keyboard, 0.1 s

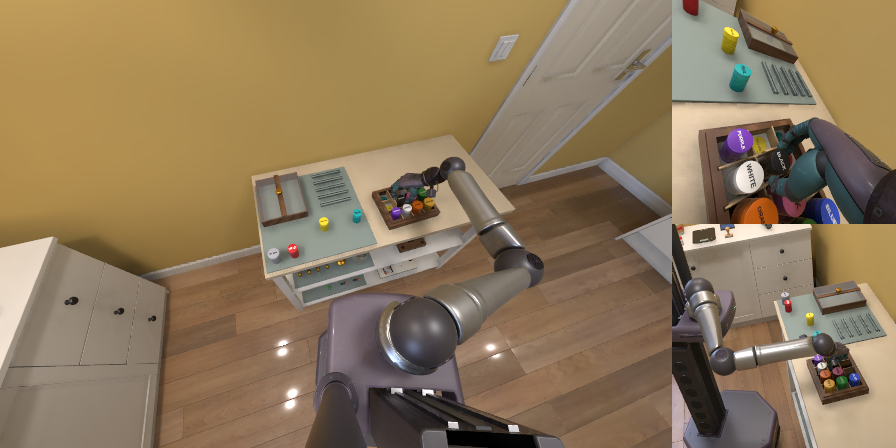R 273 745 575, -2 100 -2, -88 -1 48, 40, tips 15 18 124, 23 73 126, 6 73 125, -10 43 57, -22 41 51. Base. Camera 812, 0 86 52, 100 0 0

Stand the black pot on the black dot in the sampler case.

> z4 thumb 0 1 0
